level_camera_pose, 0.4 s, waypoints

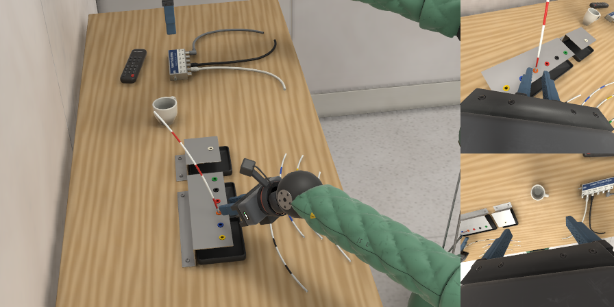R -179 802 1621, 0 100 0, -10 0 100, 110. L -49 1019 1193, -65 55 53, 64 1 77, 20. Camera 1101, -3 60 80, 100 5 0
R455700655500600500490500600110 L488755548435555553564501577020

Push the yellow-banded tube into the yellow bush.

R455701655500600500490500600110 L495750546450575543571507570045
